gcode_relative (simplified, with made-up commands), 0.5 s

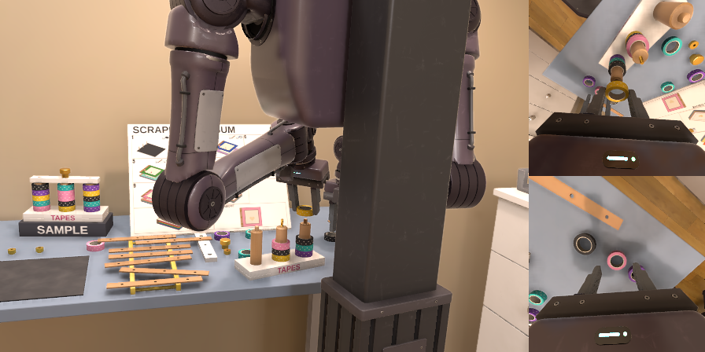R 341 -226 53, 0 0 -100, -88 -47 0, 57. L 302 -88 136, 21 -27 -94, 79 62 0, 40. Base. Camera -691 471 472, 89 -40 -23, -41 -91 4

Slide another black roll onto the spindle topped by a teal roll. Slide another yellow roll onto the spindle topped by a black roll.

T1 G91 G1 X2.0 Y-0.1 Z-19.0 A0.0 B0.1 C0.5 S56.9
T2 G91 G1 X-2.6 Y1.5 Z-25.8 A0.0 B0.0 C0.0 S35.7
